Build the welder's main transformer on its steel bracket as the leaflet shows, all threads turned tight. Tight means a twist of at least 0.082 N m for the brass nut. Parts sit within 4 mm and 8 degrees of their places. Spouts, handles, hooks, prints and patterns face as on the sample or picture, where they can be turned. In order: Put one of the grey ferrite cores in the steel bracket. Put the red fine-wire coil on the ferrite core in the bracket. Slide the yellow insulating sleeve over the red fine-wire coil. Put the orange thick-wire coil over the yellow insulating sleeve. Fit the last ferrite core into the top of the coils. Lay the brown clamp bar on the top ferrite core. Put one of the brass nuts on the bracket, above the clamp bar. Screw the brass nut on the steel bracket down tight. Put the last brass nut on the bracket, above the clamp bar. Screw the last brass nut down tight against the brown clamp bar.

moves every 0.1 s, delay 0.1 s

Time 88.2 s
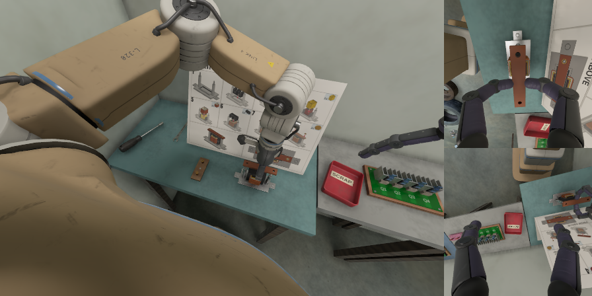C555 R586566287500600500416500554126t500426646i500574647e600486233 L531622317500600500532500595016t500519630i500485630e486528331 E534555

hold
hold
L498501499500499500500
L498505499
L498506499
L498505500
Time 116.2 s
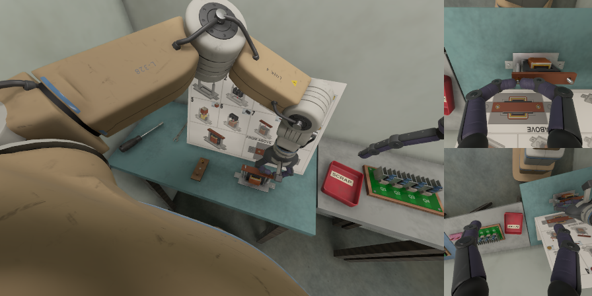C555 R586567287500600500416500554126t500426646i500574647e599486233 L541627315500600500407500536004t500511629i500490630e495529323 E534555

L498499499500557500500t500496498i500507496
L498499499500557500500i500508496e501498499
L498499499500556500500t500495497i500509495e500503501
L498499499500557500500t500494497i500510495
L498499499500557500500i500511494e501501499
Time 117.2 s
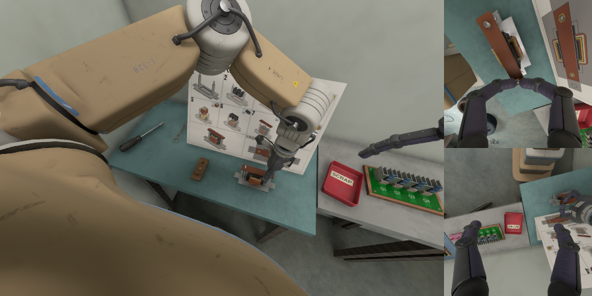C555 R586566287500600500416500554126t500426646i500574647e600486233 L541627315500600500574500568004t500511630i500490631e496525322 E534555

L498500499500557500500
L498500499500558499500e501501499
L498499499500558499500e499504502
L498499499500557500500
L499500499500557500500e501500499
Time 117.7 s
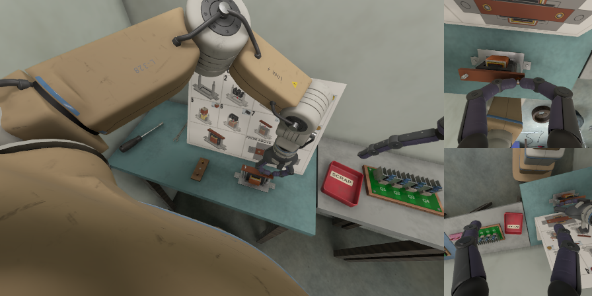C555 R586567287500600500416500554126t500426646i500574647e600486233 L541627315500600500596500472004t500511630i500490631e496526322 E534555

L499500499500557500500e501503499
L498499499500558499500e500503500
L498499499500557499500e501501499
L498500499500553500500t500496498i500507497
L498500499500545500500t500500499i500501500
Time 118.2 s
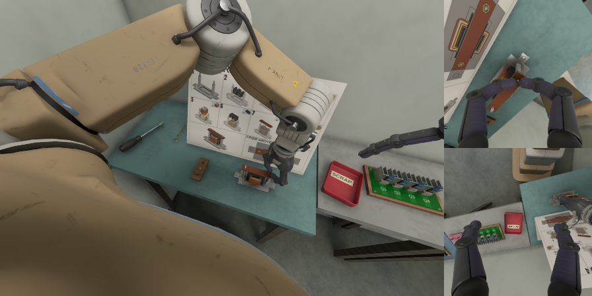C555 R586567287500600500416500554126t500426646i500574647e599486233 L541627315500600500528500404004t500510630i500490631e496525322 E534555

L498499499500530500500t500502500i500498500
L498499499500514500500t500505500i500495500
Lt500505500i500495500
L499499500
hold
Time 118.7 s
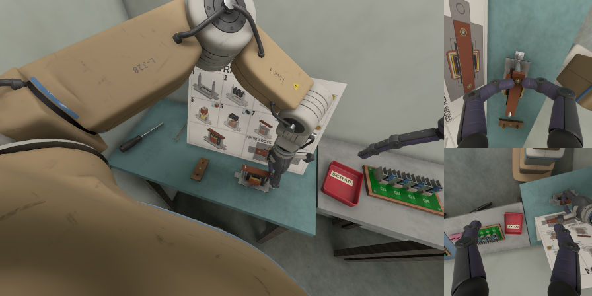C555 R586567287500600500416500554126t500426646i500574647e600486233 L541627315500600500492500400012t500515630i500486631e497523320 E534555

L499499499500492500500
L499499499500480500500
L499499500500465500500
L499499500500453499500
L499498500501445499500
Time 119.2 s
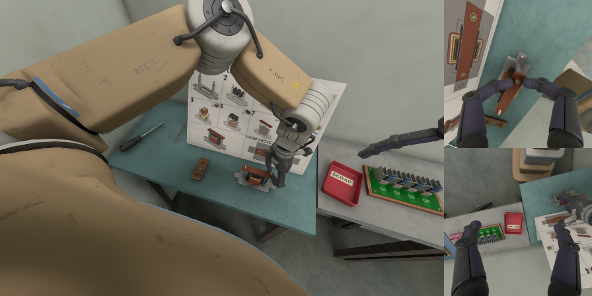C555 R586567287500600500416500554126t500426646i500574647e600486233 L541627315500600500527500404014t500516630i500485631e496525321 E534555

L498498499500444500500
L498499499500443500500
L499499499500443500500
L499499499500443500500
L498499500500443500500
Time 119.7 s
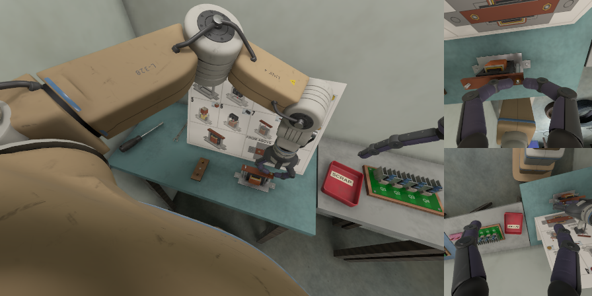C555 R586567287500600500416500554126t500426646i500574647e600486233 L541627315500600500596500473014t500516630i500485631e494532324 E534555

L498499500500444500500e500506501
L499499499500443500500e502499498
L499499499500444500500
L499498499500443500500e501502499
L498499500500443500500e502500500
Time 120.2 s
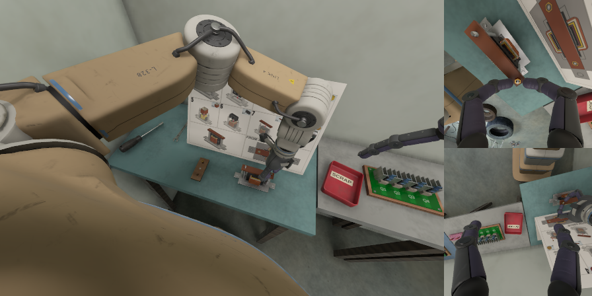C555 R586567287500600500416500554126t500426646i500574647e600486233 L541627315500600500575500566014t500516630i500485631e494535325 E534555

L498499499500442500500e502499499
L498499499500443500500e502499499
L499498499500443500500e502501499
L499499499500442500500e502503499
L499499499499442500500e502501500
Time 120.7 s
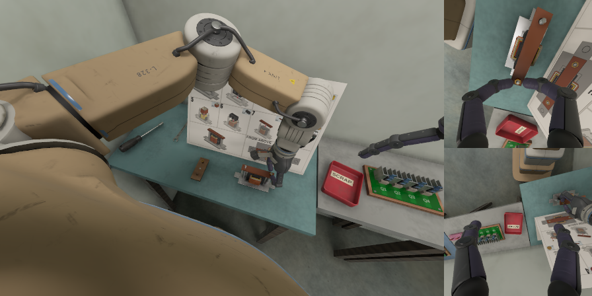C555 R586566287500600500416500554126t500426646i500574647e600486233 L541627315500600500482500598014t500516630i500485631e494534325 E534555

L498499500500443500500e500501499
L498499500500442500500e501501500
L498498499500443500500e501500500
L499498499500442500500e501500500
Re499502503 L499499499500443500500e501500499
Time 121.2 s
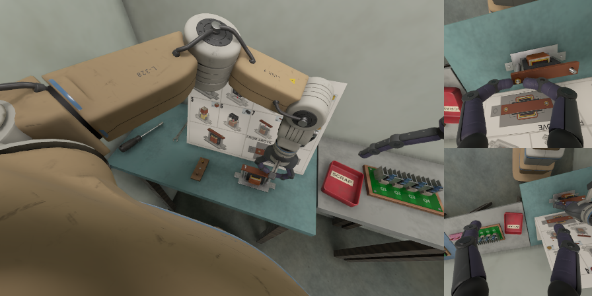C555 R586566287500600500416500554126t500426646i500574647e599485233 L541627315500600500407500537014t500516630i500485631e494534325 E534555

L499498499500443499500e499500500
L499498500500447499500t500495500i500505499e500500501
L498501499500456500500
L498499500500471500500i500505500
L498498500500486500500t500499500i500505500
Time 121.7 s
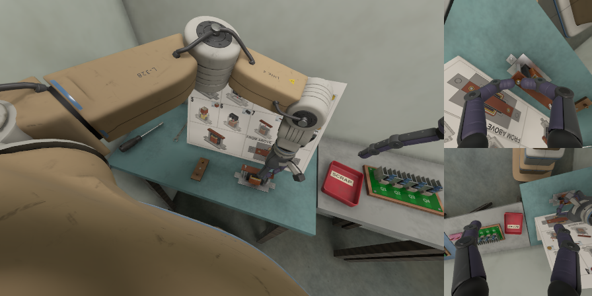C555 R586567287500600500416500554126t500426646i500574647e600486233 L541627315500600500413500451007t500512630i500488630e494535325 E534555

Lt500502500i500505500
Lt500500499i500502499
Lt500497498i500504497
L498499499500507500500
L498499499500520500500i500505497
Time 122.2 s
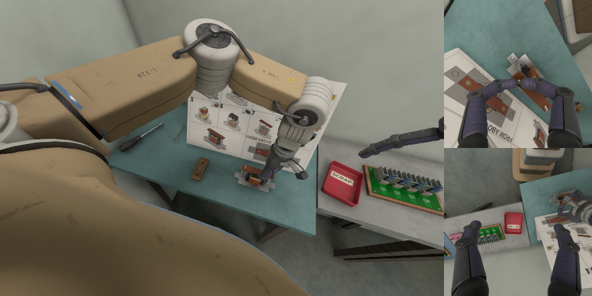C555 R586566287500600500416500554126t500426646i500574647e599486233 L541627315500600500416500445004t500512629i500491630e494536325 E534555

L498499499500535500500
L498499499500548500500t500497499i500506497e504488497
L498499499500555500500i500507497
L498499499500556500500t500496498i500508496
L498499499500558499500t500495498i500509496
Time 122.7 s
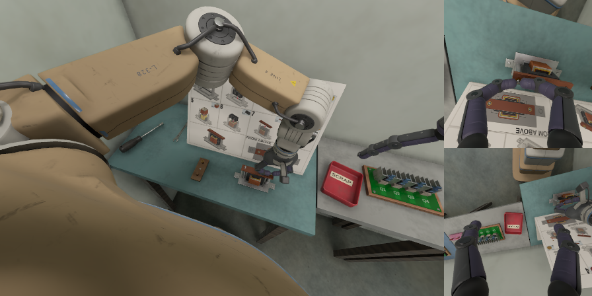C555 R586567287500600500416500554126t500426646i500574647e600486234 L541628315500600500401500516004t500511629i500490630e495532324 E534555

L498499499500557499500t500495497i500510495e503487495
L498499499500558500500t500494497i500510494
L498500500501558500500i500511494e503494496
L498500500500557500500t500493496i500512493e501501499
L498499500500558500500e501503499
